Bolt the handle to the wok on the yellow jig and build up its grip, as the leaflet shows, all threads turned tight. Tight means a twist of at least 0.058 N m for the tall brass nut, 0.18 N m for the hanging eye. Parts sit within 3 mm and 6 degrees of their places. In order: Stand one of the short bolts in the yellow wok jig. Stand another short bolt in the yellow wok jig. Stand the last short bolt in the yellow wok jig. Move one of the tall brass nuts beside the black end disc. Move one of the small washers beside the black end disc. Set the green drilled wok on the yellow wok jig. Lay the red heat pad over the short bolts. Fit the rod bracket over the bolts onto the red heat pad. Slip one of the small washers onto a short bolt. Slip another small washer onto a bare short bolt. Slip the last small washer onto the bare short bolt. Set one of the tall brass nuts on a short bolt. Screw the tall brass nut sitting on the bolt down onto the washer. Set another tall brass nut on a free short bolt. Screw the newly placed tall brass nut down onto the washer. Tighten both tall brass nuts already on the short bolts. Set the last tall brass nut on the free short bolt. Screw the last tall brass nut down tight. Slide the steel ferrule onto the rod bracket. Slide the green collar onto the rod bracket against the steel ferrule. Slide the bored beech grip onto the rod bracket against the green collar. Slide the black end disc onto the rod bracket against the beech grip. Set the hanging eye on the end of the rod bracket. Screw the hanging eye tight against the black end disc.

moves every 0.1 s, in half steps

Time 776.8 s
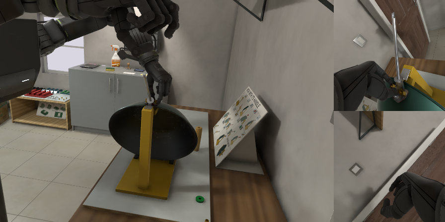C519 R497510343563577490576436489011t514523591i514556592m505536562r492534555l483533550e398526309 L494559439501600500423500564003t512473604i513451606m505463562r492466555l482467550e444495520

Lt502484495i503513494m500500498r500500498l501499498
Lt502481493i503516491
Li503516492m500500497
Lt502482493i503517492m500500497r500500498l500500498
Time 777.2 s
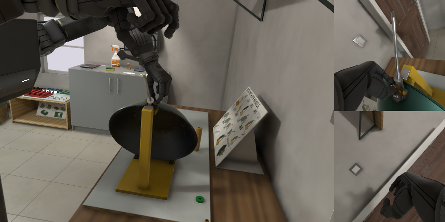C519 R497510343563577490576436489011t514523591i514556592m505536562r492534555l483533550e398526309 L494559439500600500423500564000t512469604i514452604m505463560r492466553l483466548e444495520

Lr500500498l500500498
Lt503482493i501518492m500500497r500500498
Lr500500498l500500498
Lt504481492m500500498r500500498
Lt504480492i504519492m500500498r500500498l500499498
